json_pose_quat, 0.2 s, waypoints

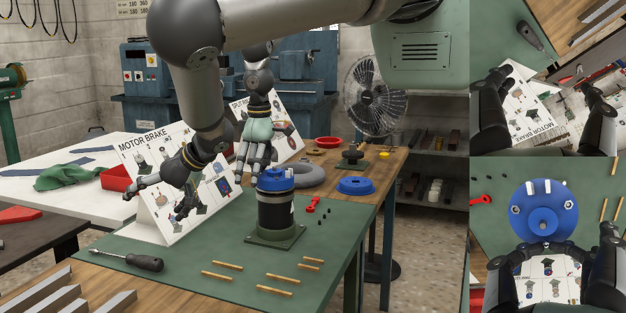R 430 3 179, 1 0 -100, 0 100 0, 5, tips 0 -14 129, 23 87 141, 0 9 131, -23 83 143. L 565 269 173, 70 4 -71, 44 77 47, 110, tips 0 65 145, 23 -63 147, 0 -63 147, -23 -103 129. Base. Camera -50 987 543, 47 -84 -28, -88 -48 -5
{"right": {"position": [0.430, 0.003, 0.179], "rotation": [0.003, 0.001, 1.000, 0.002], "gripper": 0.005, "thumb": [0.000, -0.014, 0.129], "index": [0.023, 0.087, 0.141], "middle": [0.000, 0.009, 0.131], "ring": [-0.023, 0.083, 0.143]}, "left": {"position": [0.565, 0.269, 0.173], "rotation": [0.350, 0.308, 0.873, 0.145], "gripper": 0.110, "thumb": [0.000, 0.065, 0.145], "index": [0.023, -0.063, 0.147], "middle": [0.000, -0.063, 0.147], "ring": [-0.023, -0.103, 0.129]}, "base": [0.000, 0.000, 0.000]}

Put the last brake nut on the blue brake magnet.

{"right": {"position": [0.431, 0.002, 0.185], "gripper": 0.010, "thumb": [0.000, -0.017, 0.129], "index": [0.023, 0.089, 0.140], "middle": [0.000, 0.012, 0.131], "ring": [-0.023, 0.085, 0.142]}, "left": {"position": [0.574, 0.273, 0.152], "rotation": [0.323, 0.193, 0.923, 0.085], "gripper": 0.094, "thumb": [0.000, 0.057, 0.145], "index": [0.023, -0.053, 0.147], "middle": [0.000, -0.053, 0.147], "ring": [-0.023, -0.102, 0.129]}}
